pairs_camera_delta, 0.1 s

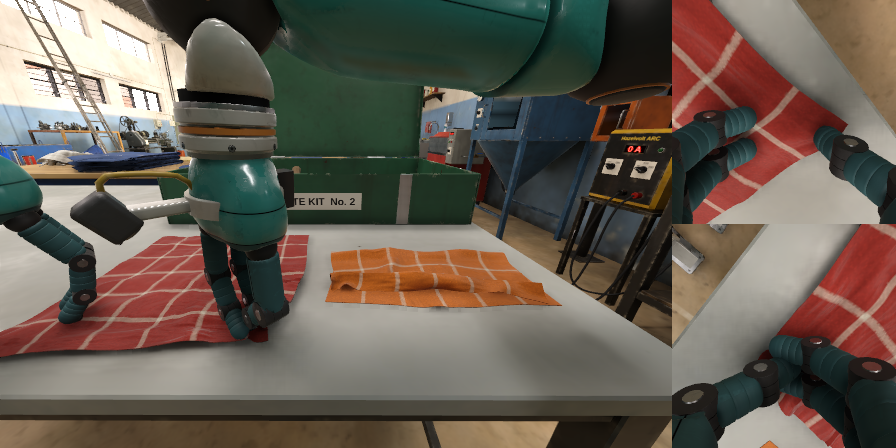R -77 88 220, -4 93 38, -71 -30 64, 0, tips 0 2 140, 12 -1 143, -12 -1 143. L -277 84 215, 4 92 39, -69 31 -65, 37, tips 0 28 146, 12 -26 147, -12 -26 147. Base. Head 0 20. Camera 172, 0 -94 -34

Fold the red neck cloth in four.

R: position x=+0 y=+0 z=+0 thumb thumb_x=+0 thumb_y=+15 thumb_z=-10 index index_x=+0 index_y=-14 index_z=-7 middle middle_x=+0 middle_y=-14 middle_z=-8 | L: position x=-1 y=+0 z=-1 rotation rx=+0.4 ry=+0.2 rz=-0.4 grip=+2 thumb thumb_x=+0 thumb_y=-1 thumb_z=+0 index index_x=+0 index_y=-2 index_z=+0 middle middle_x=+0 middle_y=-2 middle_z=+0 | base forward=+0 left=+0 turn_left=+0.0 | head pan=+0.1 tilt=+0.1
